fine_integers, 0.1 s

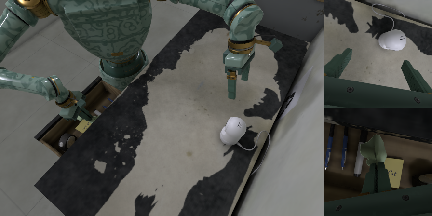R 480 -153 710, 11 29 -95, 94 -35 1, 4. L 602 400 943, 37 9 -93, 68 -71 20, 99. Camera 940 111 1464, -51 6 -86, 18 98 -4
48034,-15285,70986,-24178,-16771,-3872,380,60208,39979,94339,27887,11721,5843,9870

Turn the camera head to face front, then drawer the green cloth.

48118,-15282,68707,-24172,-16783,-3967,0,60216,40018,94315,27885,11724,5840,9869
